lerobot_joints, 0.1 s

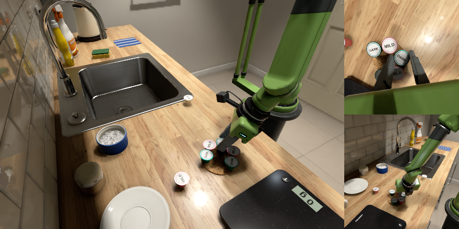R joints -30 18 135 -58 35 -68, 301 67 28, 27 -29 -92, -73 -68 0, 36. Camera 591 347 457, -33 -69 -64, -89 45 -2
{"j1.pos": -29.6, "j2.pos": 18.2, "j3.pos": 135.5, "j4.pos": -58.5, "j5.pos": 34.9, "j6.pos": -68.1, "grip.pos": 34}

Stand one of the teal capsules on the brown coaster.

{"j1.pos": -29.6, "j2.pos": 18.4, "j3.pos": 135.5, "j4.pos": -58.8, "j5.pos": 34.7, "j6.pos": -67.7, "grip.pos": 44}
